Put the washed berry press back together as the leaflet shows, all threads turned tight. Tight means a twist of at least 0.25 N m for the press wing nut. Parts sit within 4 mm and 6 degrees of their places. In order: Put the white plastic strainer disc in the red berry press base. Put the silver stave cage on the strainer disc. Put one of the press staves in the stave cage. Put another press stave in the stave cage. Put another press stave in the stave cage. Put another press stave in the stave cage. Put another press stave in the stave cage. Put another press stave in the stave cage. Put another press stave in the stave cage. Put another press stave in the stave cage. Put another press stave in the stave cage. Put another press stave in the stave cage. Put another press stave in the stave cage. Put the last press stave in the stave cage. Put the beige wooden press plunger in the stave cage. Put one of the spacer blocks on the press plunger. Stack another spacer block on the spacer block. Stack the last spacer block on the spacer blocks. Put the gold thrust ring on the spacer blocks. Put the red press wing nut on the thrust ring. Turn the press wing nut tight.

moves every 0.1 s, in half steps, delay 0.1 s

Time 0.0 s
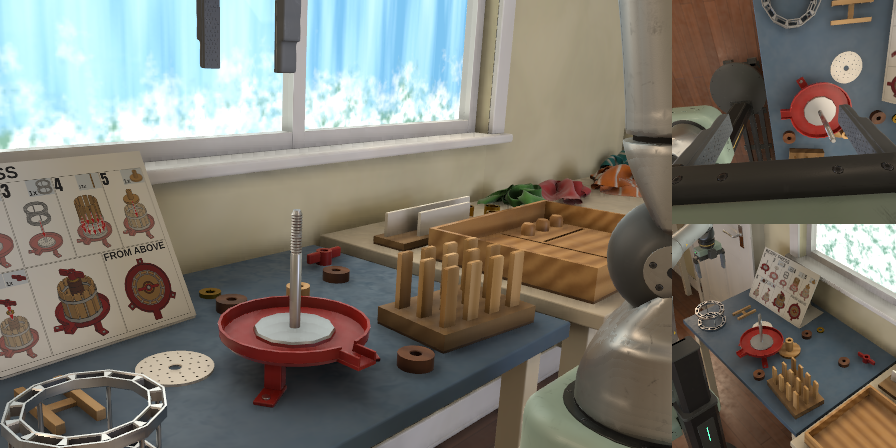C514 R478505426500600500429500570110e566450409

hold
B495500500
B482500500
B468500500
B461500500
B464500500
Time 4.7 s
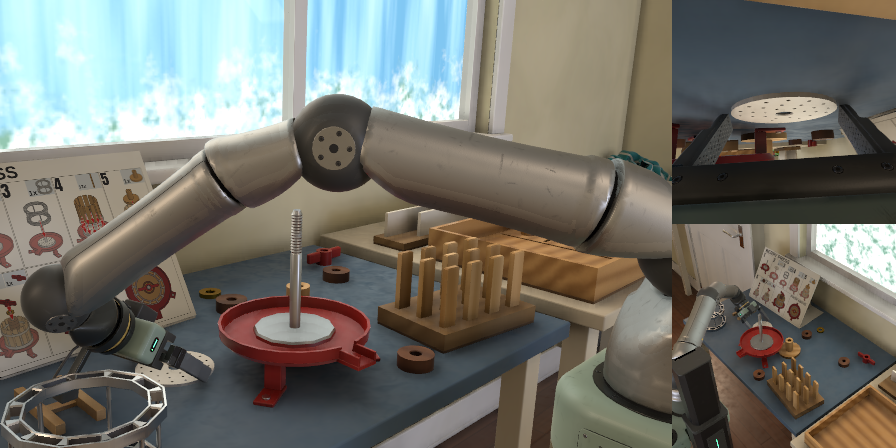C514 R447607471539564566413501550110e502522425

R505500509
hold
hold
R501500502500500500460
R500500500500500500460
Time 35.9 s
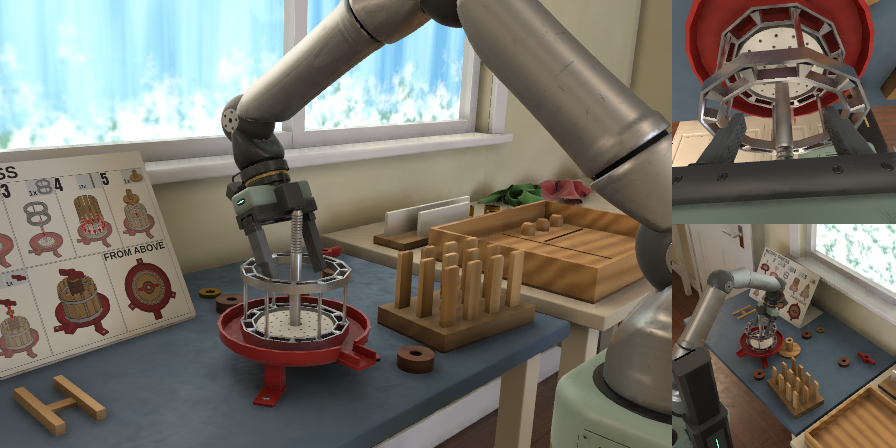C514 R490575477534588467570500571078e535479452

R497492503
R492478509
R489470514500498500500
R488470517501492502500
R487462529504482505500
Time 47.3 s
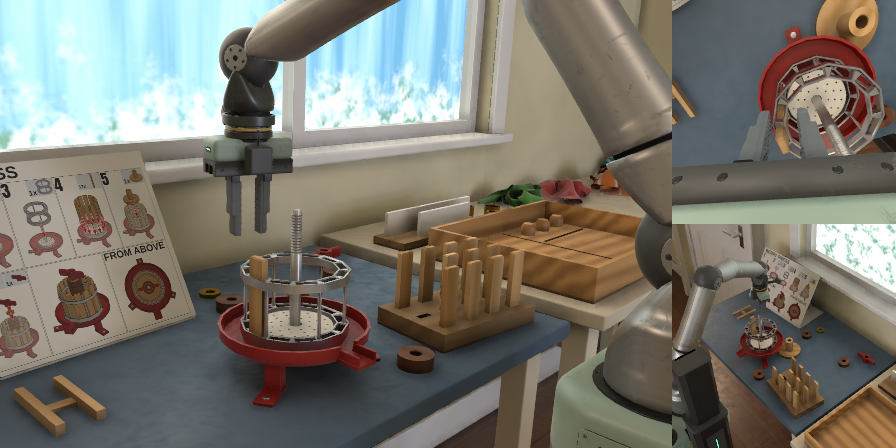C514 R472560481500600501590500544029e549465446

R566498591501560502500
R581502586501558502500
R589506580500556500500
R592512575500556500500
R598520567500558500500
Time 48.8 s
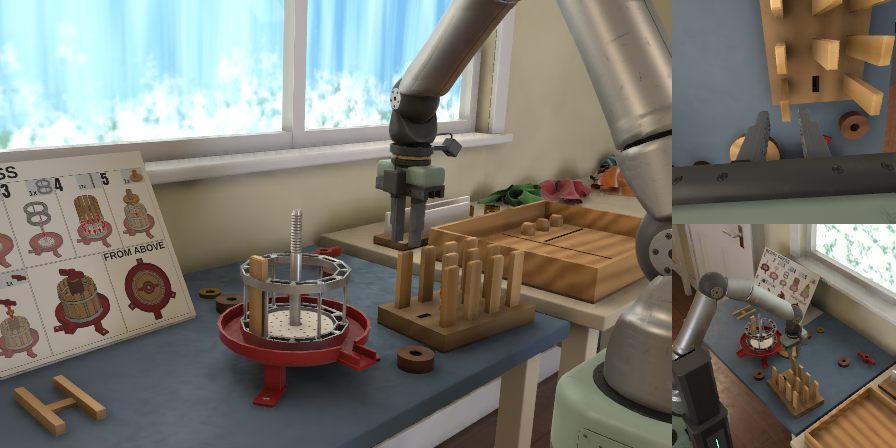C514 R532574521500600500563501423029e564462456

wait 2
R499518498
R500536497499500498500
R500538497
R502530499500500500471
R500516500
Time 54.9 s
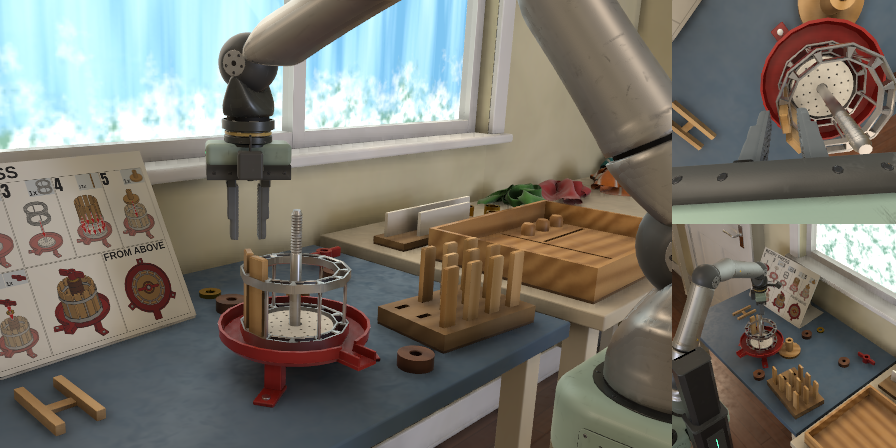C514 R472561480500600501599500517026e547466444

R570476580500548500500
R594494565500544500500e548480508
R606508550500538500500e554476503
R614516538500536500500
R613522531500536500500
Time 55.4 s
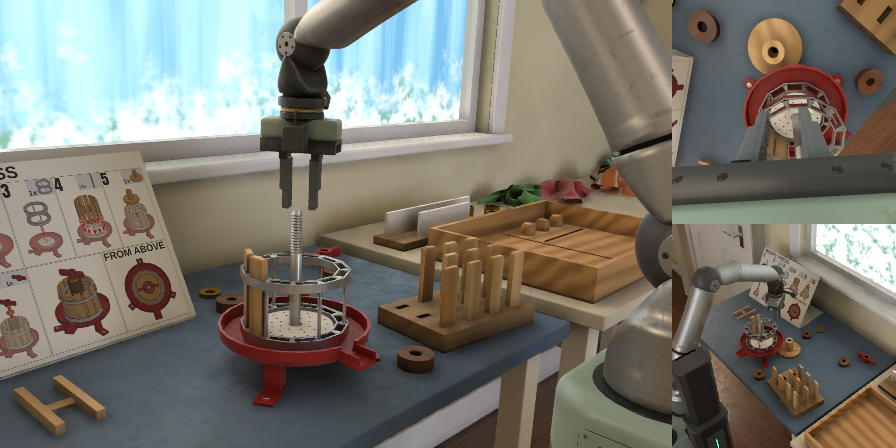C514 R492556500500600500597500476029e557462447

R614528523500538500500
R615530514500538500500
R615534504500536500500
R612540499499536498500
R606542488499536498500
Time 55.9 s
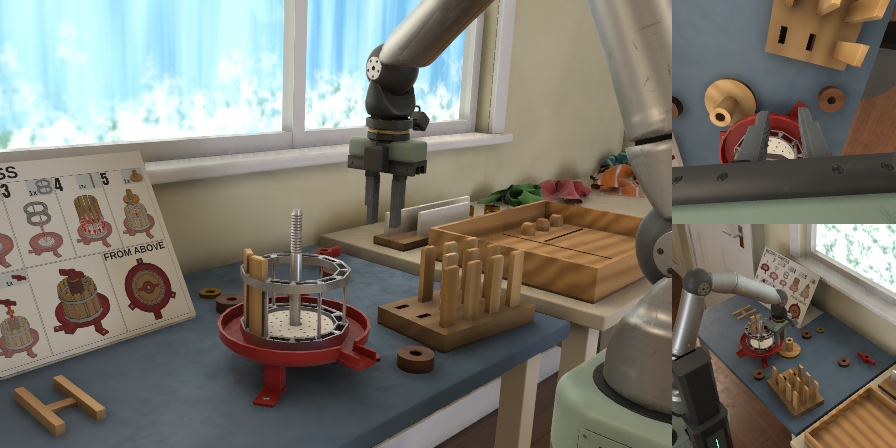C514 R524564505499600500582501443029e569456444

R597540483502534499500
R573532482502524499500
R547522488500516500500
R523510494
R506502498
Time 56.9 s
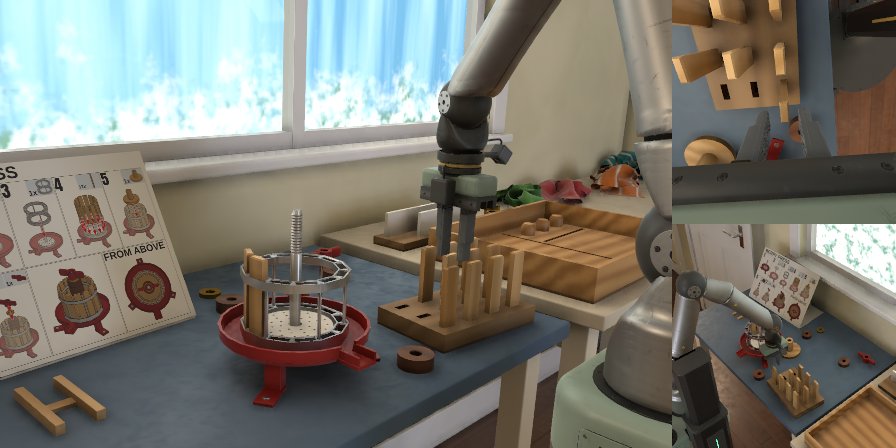C514 R548574502500600500563500423029e576454441

R497538497
R497540497e487510526
R499532498500500500471e492508522
R501518502
hold
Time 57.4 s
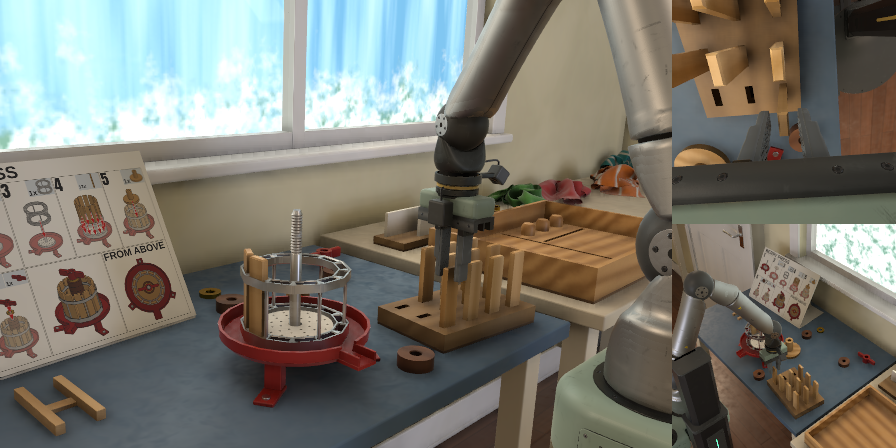C514 R547582501500600500563500423012e573456446

R500500500
R500498500
R500480500
R500464500
R499462498500496500500
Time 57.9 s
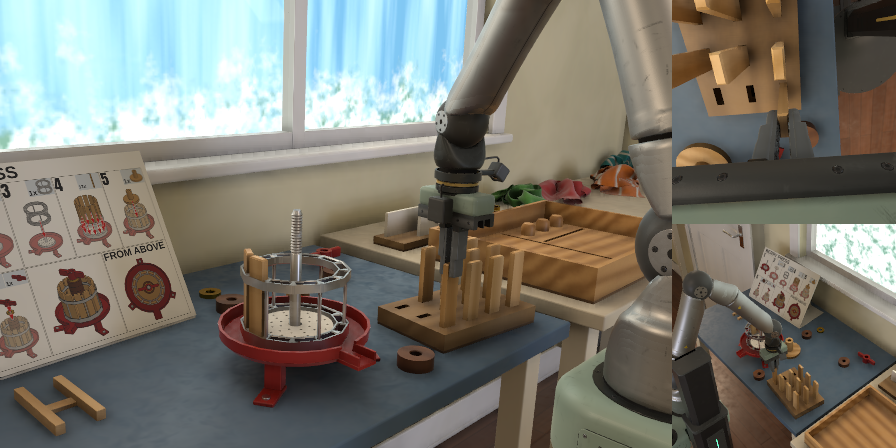C514 R547579501500600500563500423009e573455445

R495466494500492500500
R490462482500480500500
R483454470500466500500
R476440458500452500500
R469428450500442500500
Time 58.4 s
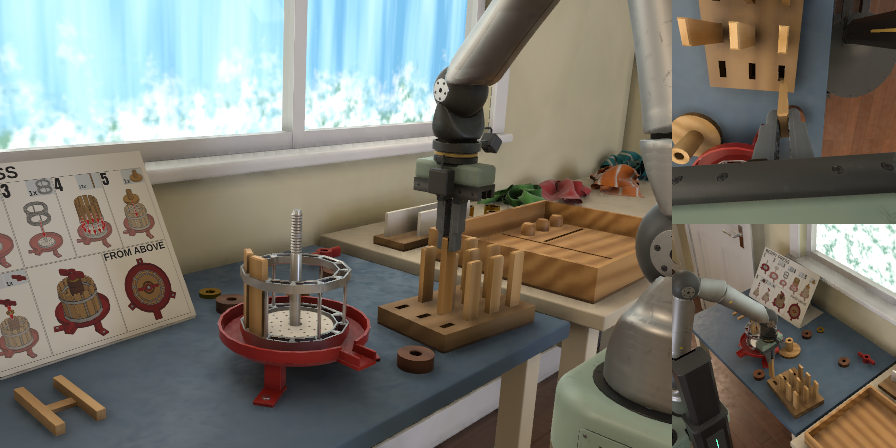C514 R545567496500600500578500437009e579452437

R463426448500438500500
R460432450499438498500
R451440452499438498500
R445444455498438501500
R439450457497438500500
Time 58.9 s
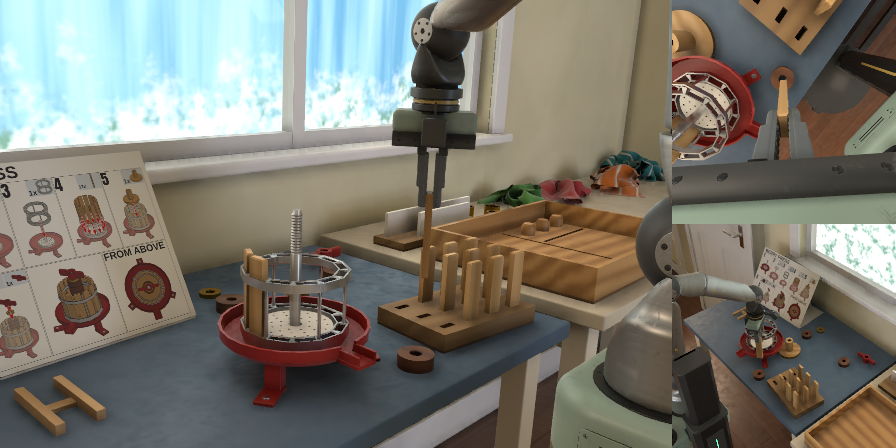C514 R533549482500600501600500492009e588449424

R431458460499438498500
R424466464500438500500
R420470465500438500500
R414474467498438501500
R408478469498438501500
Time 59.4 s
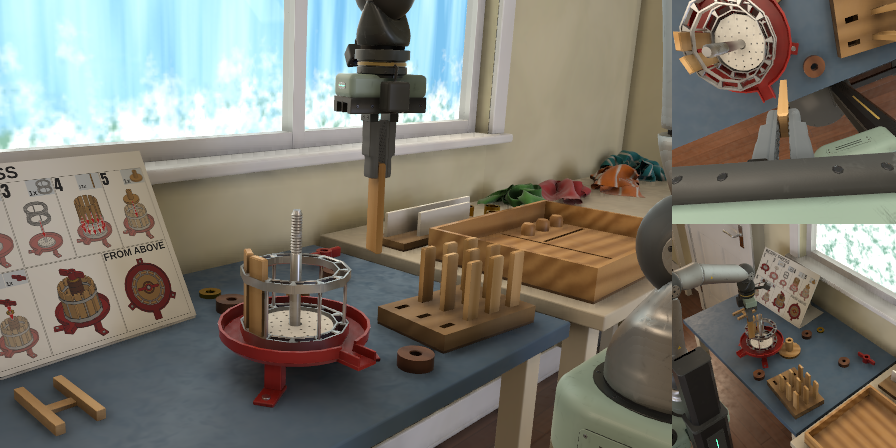C514 R513538471501600500586499551009e585449423

R405480469500438500500
R406484471500438500500
R417496475500440503500e452514526
R431506479500444503500e459514526
R459518487500456500500
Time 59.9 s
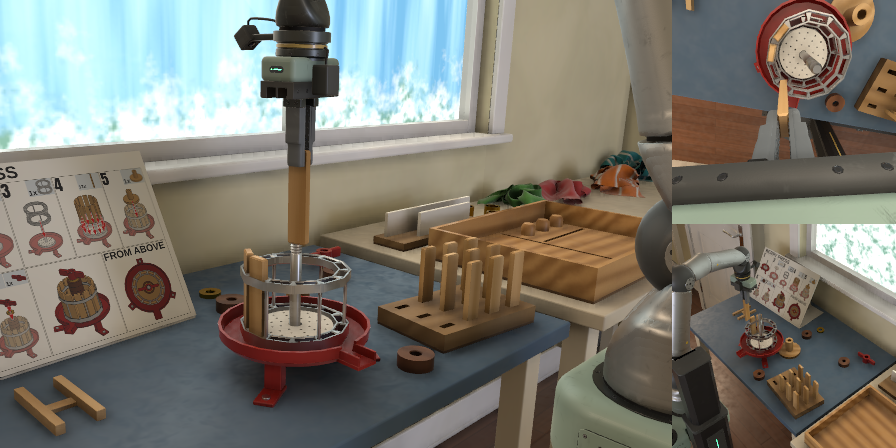C514 R488534463500600500543500590009e571452429

R484526493500470500500
R499518498501486502500
hold
R500500500500500500500
hold
hold
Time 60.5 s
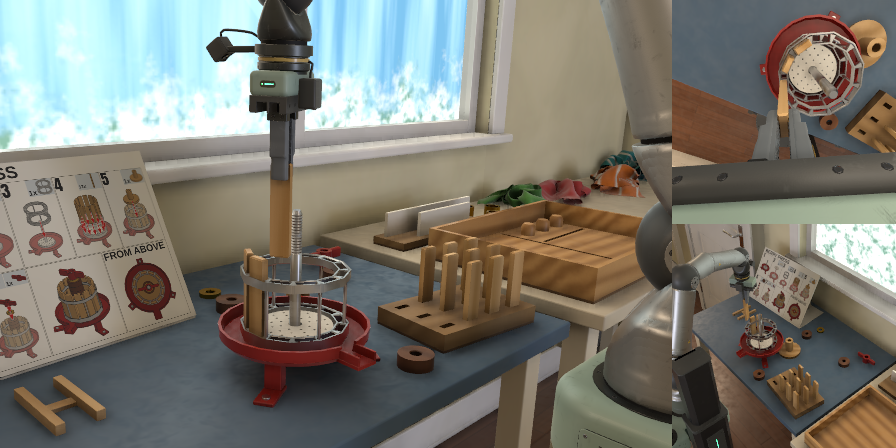C514 R485538462500600500525500597009e566454432

R500520500
R500540500
R500550500
R500550500498500501500
R500566500
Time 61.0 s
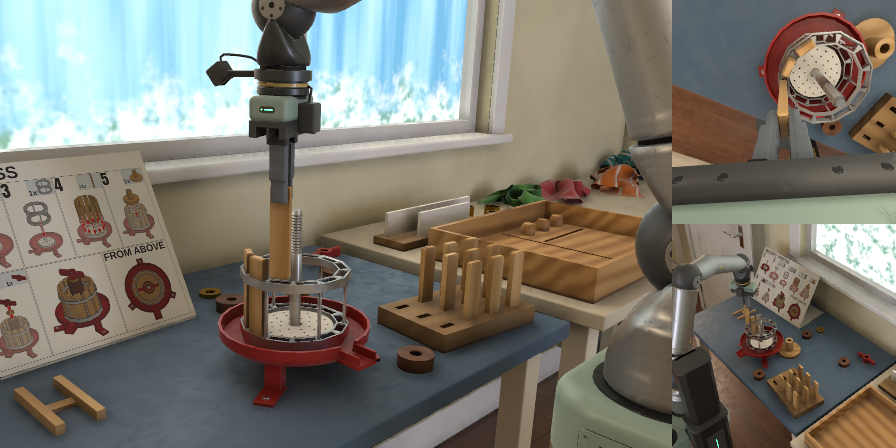C514 R485547462500600500525500597009e564455433

R500582500
R500582500
R502570499
R502552499
R499536498
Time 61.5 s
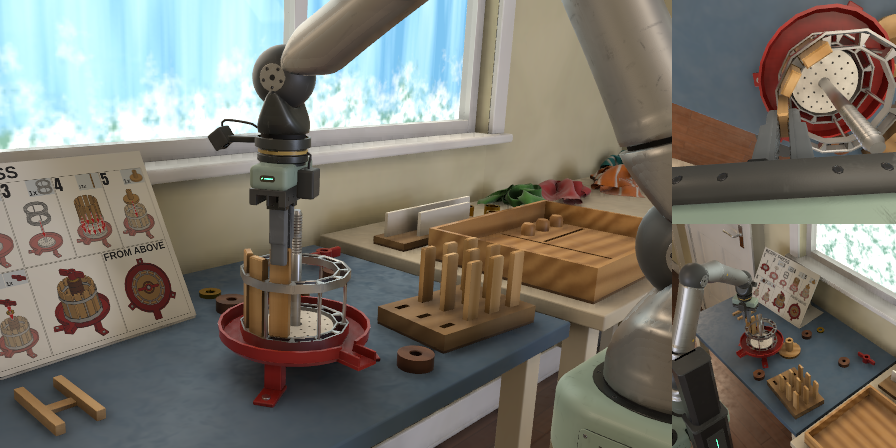C514 R485567462500600500525500597009e557458437

R499520498
hold
hold
R500500500
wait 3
R500500500500500500517
hold
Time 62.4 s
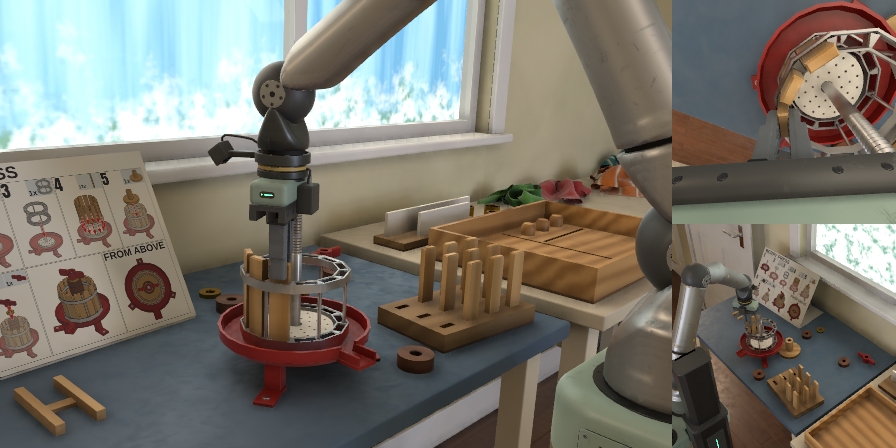C514 R485570462500600500525500597009e555460438

hold
hold
R500494500
R500480500
R502464499
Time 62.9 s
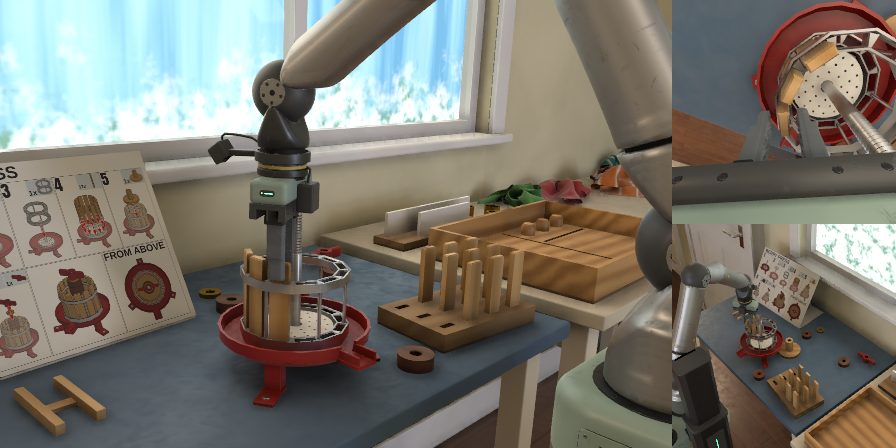C514 R485569462500600500525500597026e555459438

R508456494500494500500
R518446490500488500500
R533422493500478500500
R551410505499470498503
R569420531499464498500
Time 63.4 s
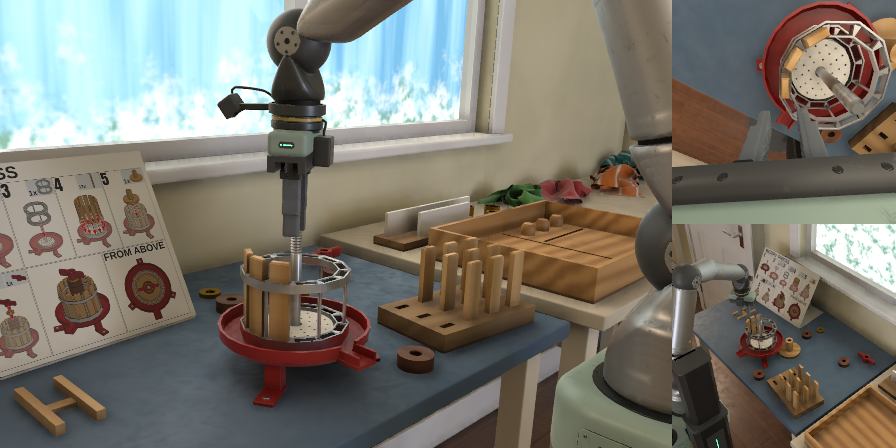C514 R490552460499600500512500599027e565455433

R578448558500462500500
R579482578500464500500
R573512590499466498500
R567532595499470498500
R566542596500474500500
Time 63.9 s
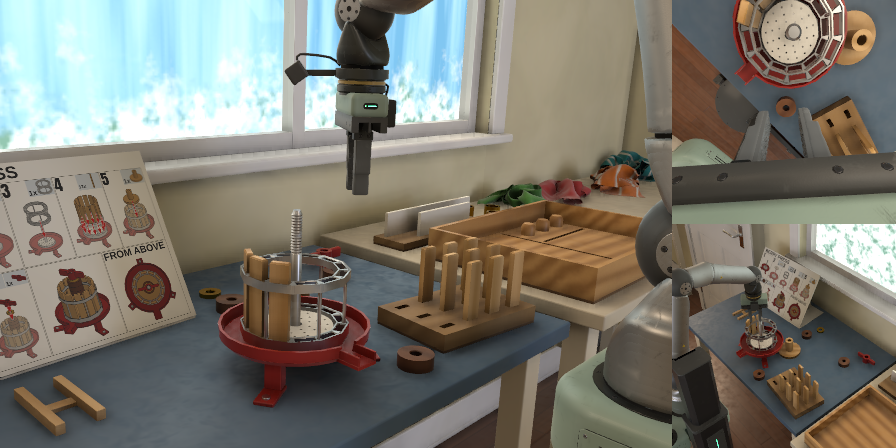C514 R511545480500600499479501598029e578451430

R563544596502476499500
R563544596502476499500
R563544596501476502500e494514556
R563544596501476502500e498518561
R563542596502476499500e498522564
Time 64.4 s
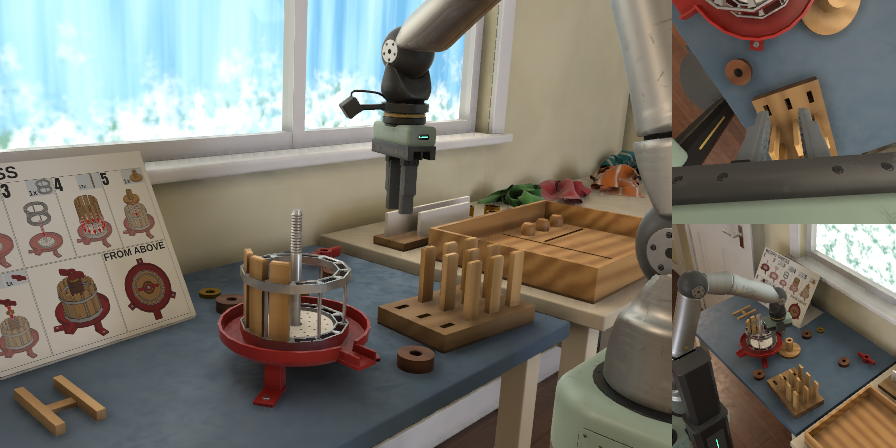C514 R528558507500600499456501590029e575454442

R558544590502476499500
R553546581500478500500
R541546562500482500500
R523546535503486500500
R510538512503490500500
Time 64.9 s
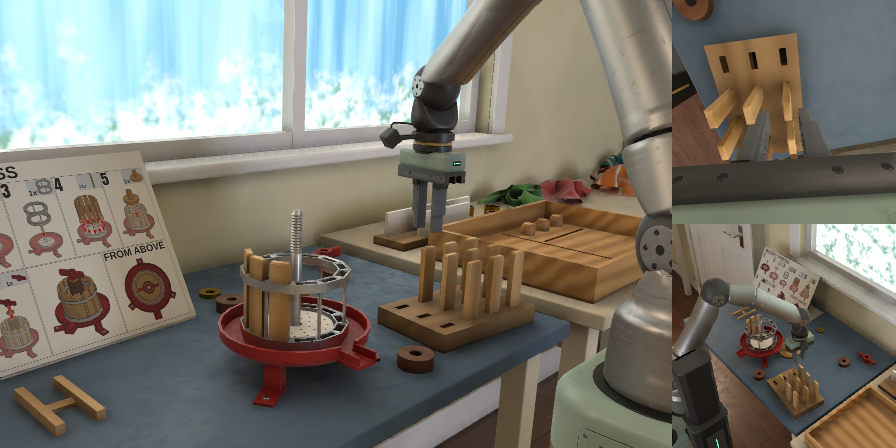C514 R542570528500600499439501579029e574461460

R503518503
hold
R500500500500500500500
R500500500
hold
hold
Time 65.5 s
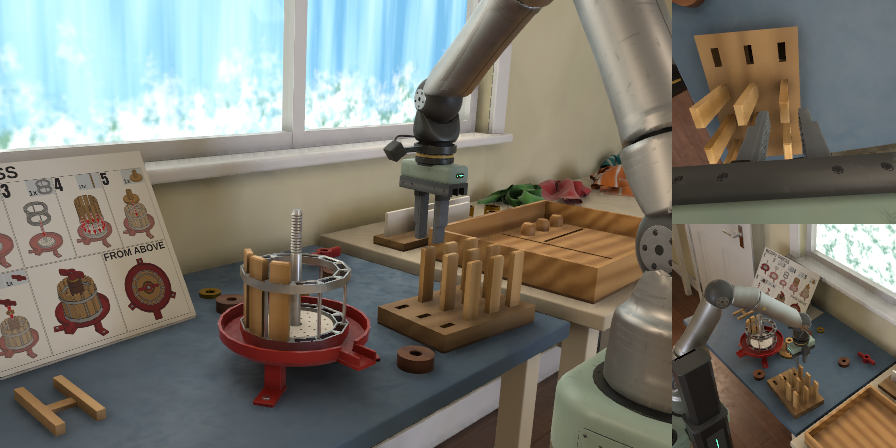C514 R542574529500600499436501577029e574463463

R500518500
R501536502
R501538502500502500500
R500528500503502500471
R500516500
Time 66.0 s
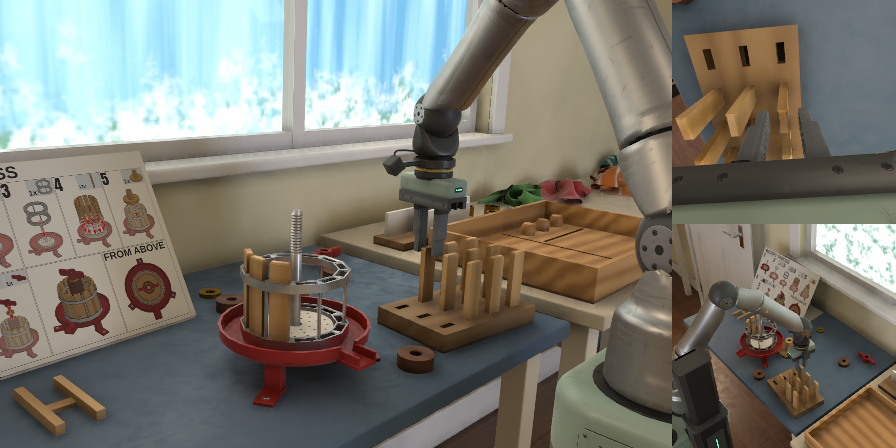C514 R543581530500600500437500578029e572465466

R500504500500500500500
hold
R502500499
R502484499
R500464500
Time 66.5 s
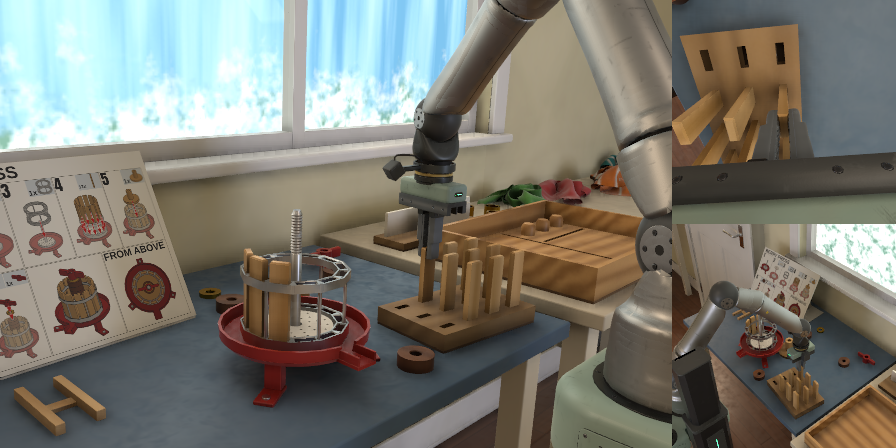C514 R543581529500600500437500578009e572465466

R496460498500498500500
R491464495
R479454486500494500500
R465440477500488500500
R451426468500484500500
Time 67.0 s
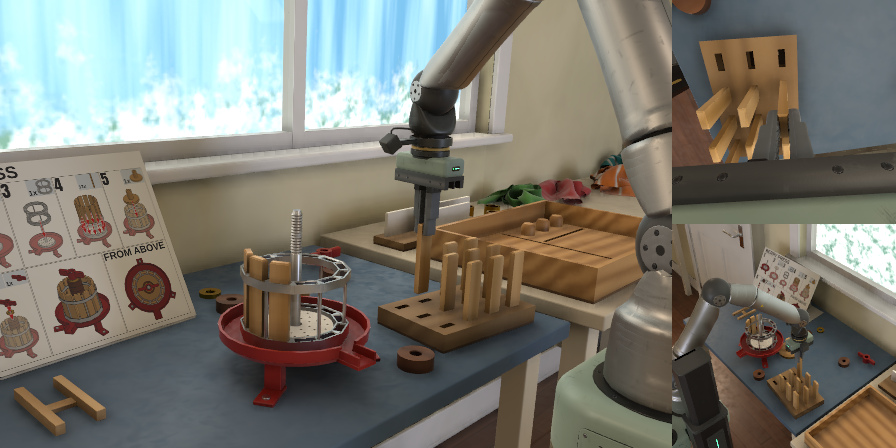C514 R539569527500600500434500575009e574462461

R439420460499480498500
R431420453499480498500
R424426451498480501500
R420434449498478501500
R416444445500478500500
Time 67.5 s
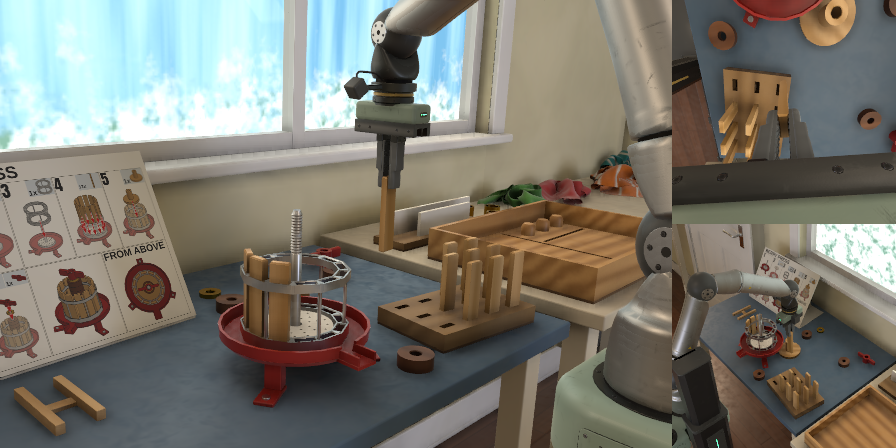C514 R521548515500600500421500561009e573457449

R411454441500480500500
R409462440500480500500
R407470439500480500500e474508500
R405476438498480501500
R405480438498480501500
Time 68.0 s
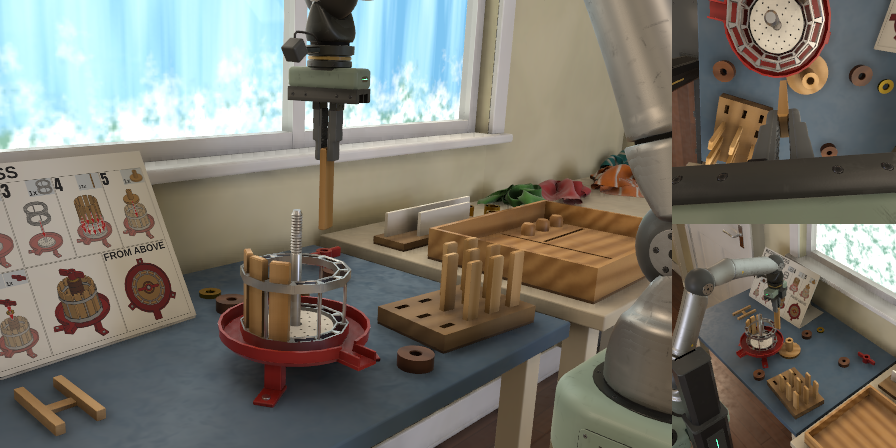C514 R496537498501600500410500544009e567457445

R407482439500482500500
R417490446500484500500
R433500456498484501500
R460518473498486501500
R481530487501490502500
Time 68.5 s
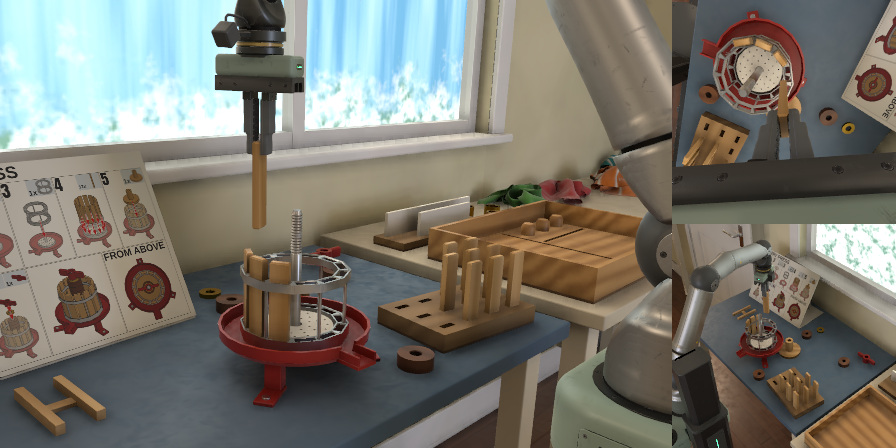C514 R474534483500600500404501529009e556462446

R493522495
R499508498500498500500
hold
hold
hold
R500520500
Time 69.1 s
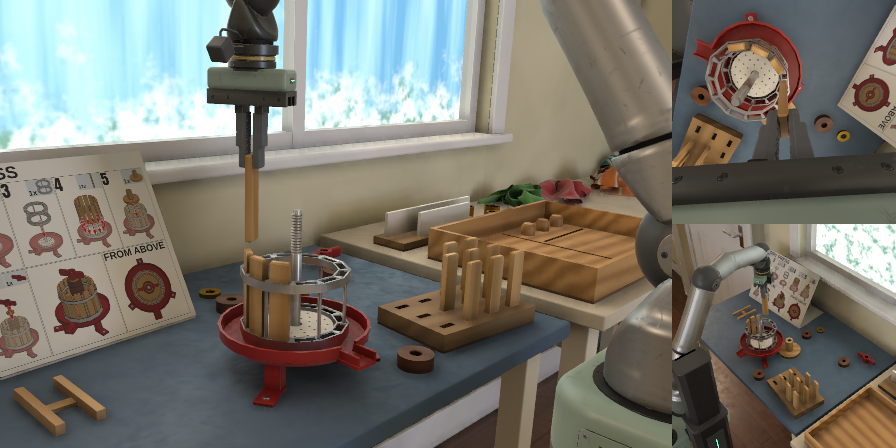C514 R473538482500600500403500525009e554463446

R499540498
R499548498
R500550500
R501566502
R500580500
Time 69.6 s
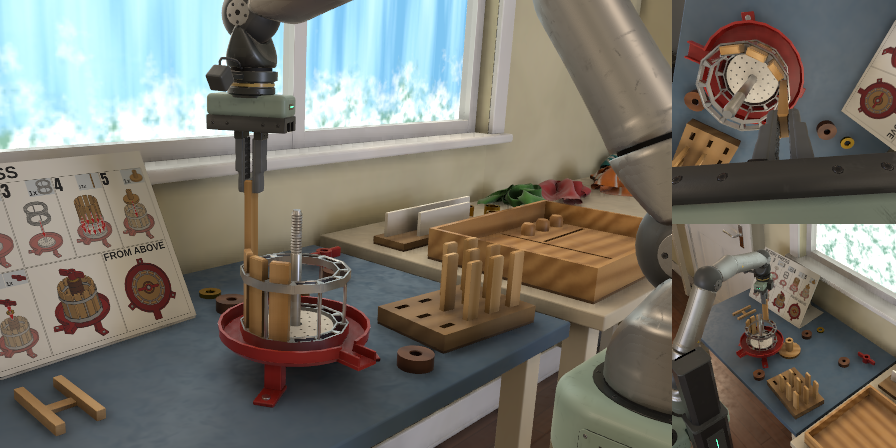C514 R473548482500600500403500525009e552464448

R500580500
R500570500
R502552499
R502536499
R500518500
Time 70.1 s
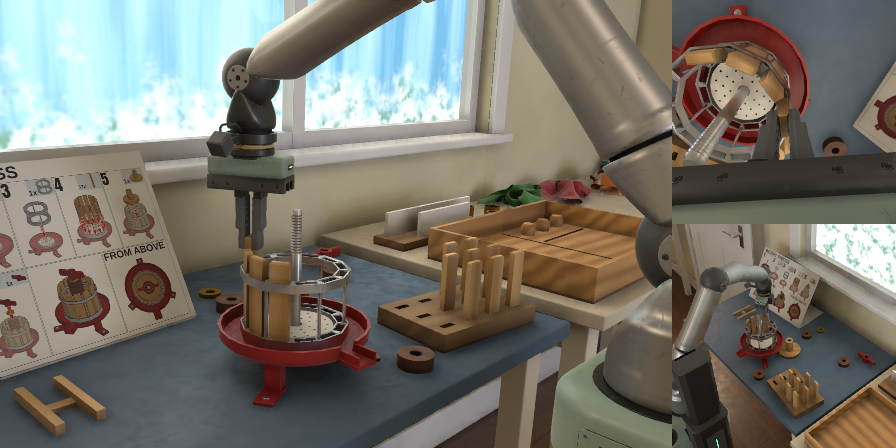C514 R473568482500600500403500525009e547468451

hold
R500500500
hold
R500500500500500500517
hold
hold
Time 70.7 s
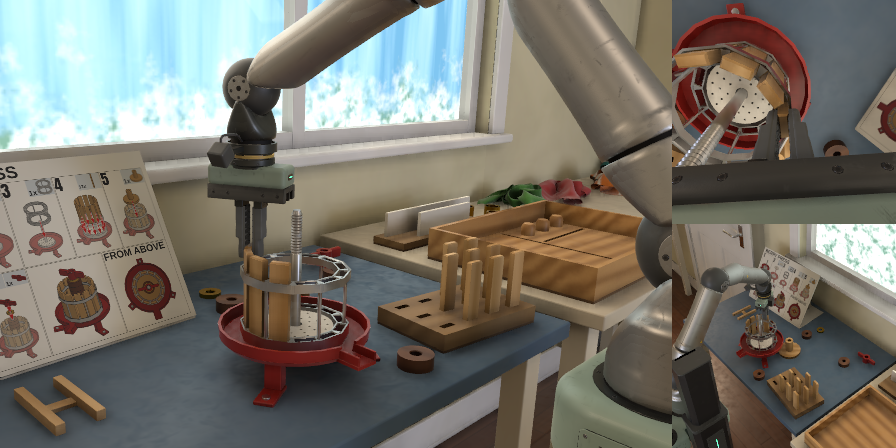C514 R473570482500600500403500525011e547469451

hold
R500498500
R500484500
R501468502
R504454502500504500500
R509450505500510500503
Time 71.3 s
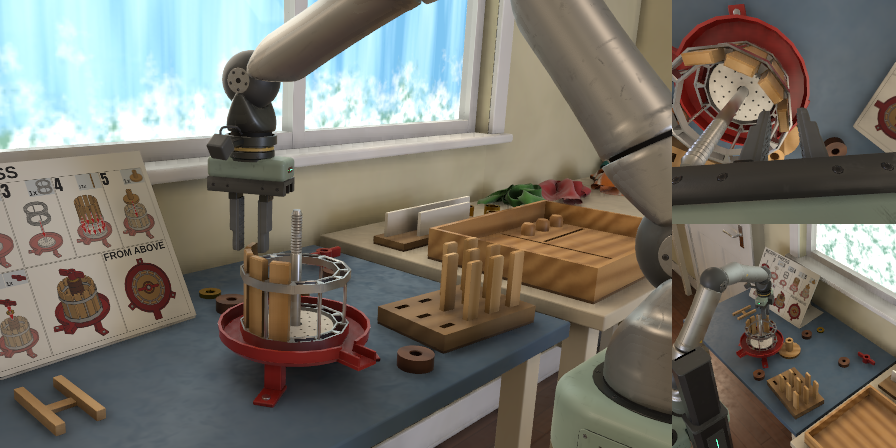C514 R473566482500600500403500525026e548468451

R530446524500516500500
R555448543500522500500e546476499
R574472556500522500500
R585500563500520500500
R590514566500520500500
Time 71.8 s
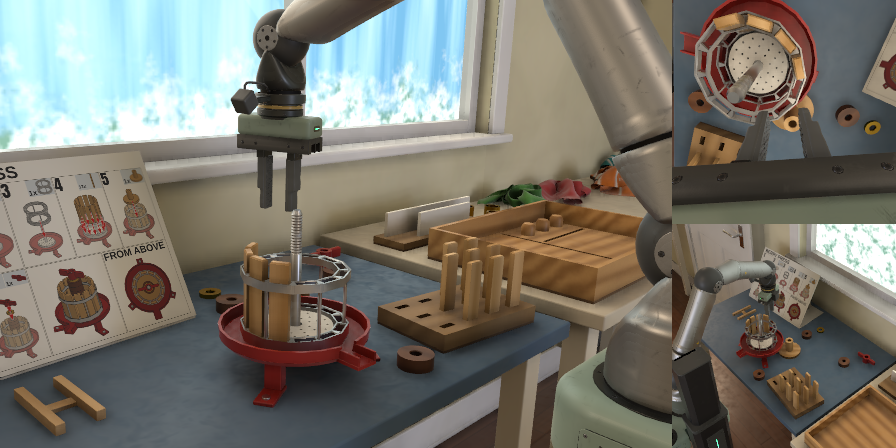C514 R484554490500600500409500540029e558462449

R594516568500520500500
R594518565500520500500
R598522560499520498500
R601526551499520498500
R602530546500522500500
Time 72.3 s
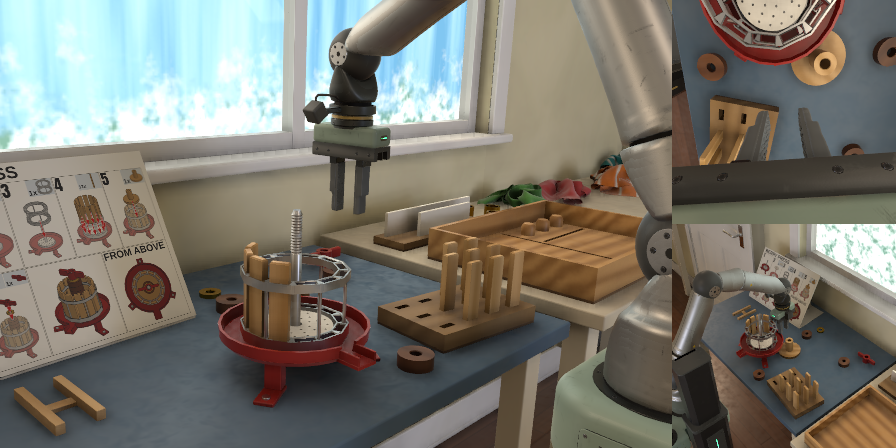C514 R510559509500600500418500557029e567459452

R603532537502522499500
R607536529502520499500
R603540519500520500500
R595540512500518500500
R572532506500514500500
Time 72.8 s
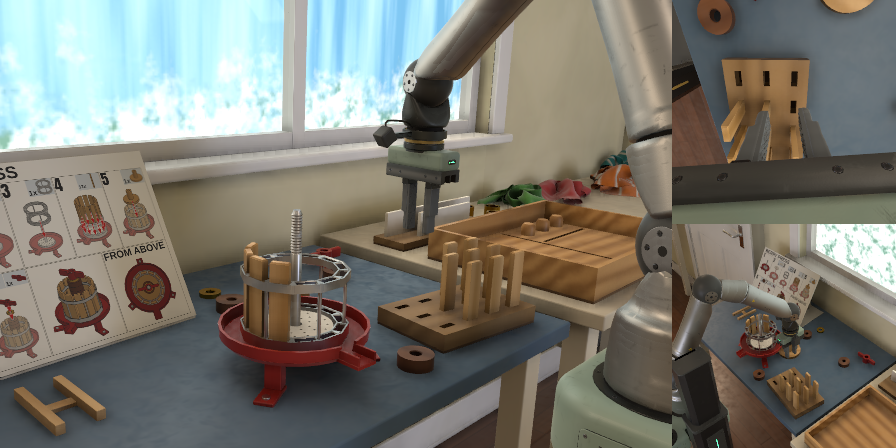C514 R539568519500600500432500573029e575458454

R548522502500510500500
R523510499
R507502499
hold
R500500500
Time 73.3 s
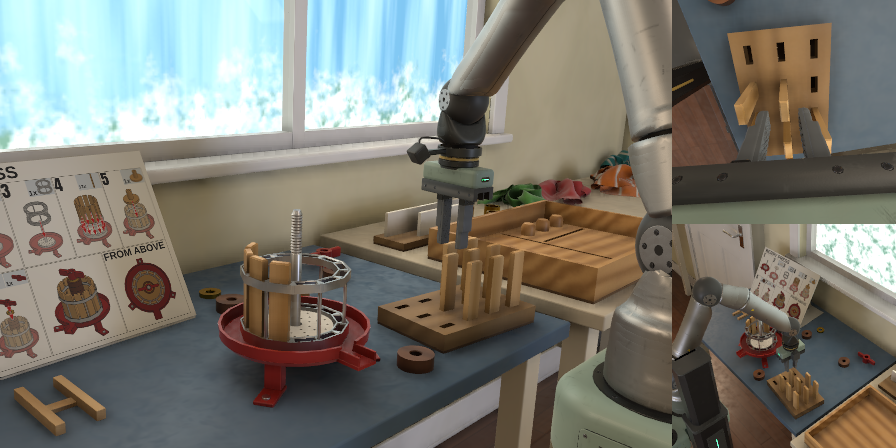C514 R550574519499600500437500578029e578458455

hold
hold
R500520500
R500538503499498498500e496512527
R500540503e496514527
R500532500500500500471e495510519
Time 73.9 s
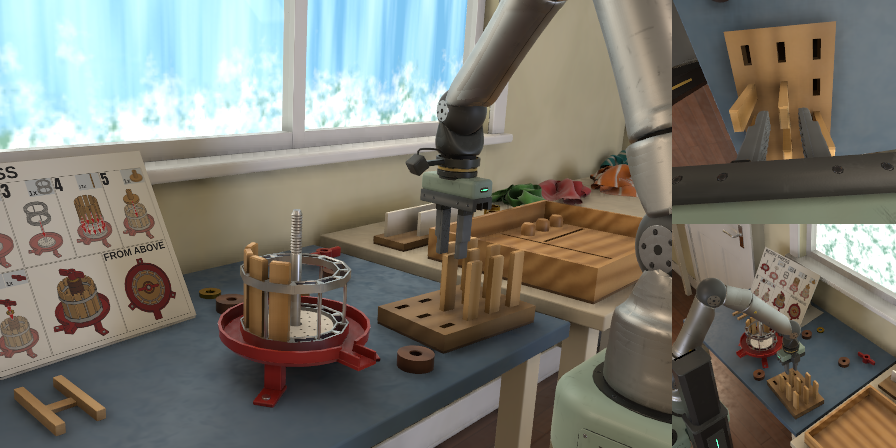C514 R550579520500600499437501577029e577459458

R499518498
hold
hold
R500498500
R500482500
R500466500
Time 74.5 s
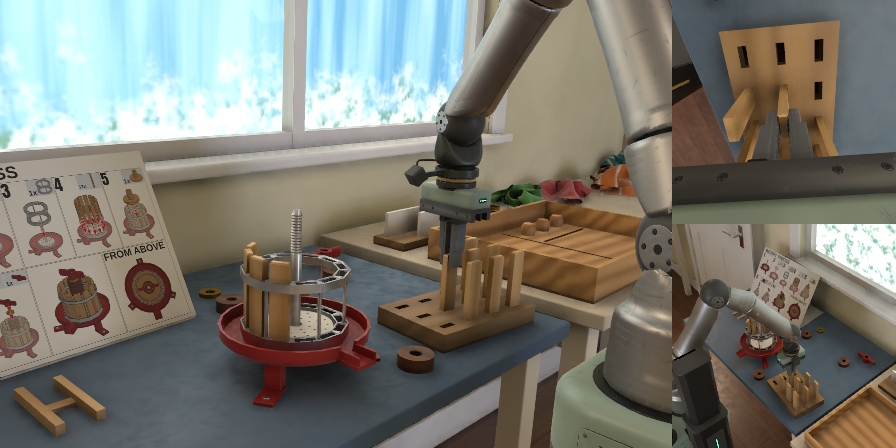C514 R550582520500600499437501577009e577461460

R500462497
R498466491
R490464475500504500500
R483458454500508500500
R472444435500510500500
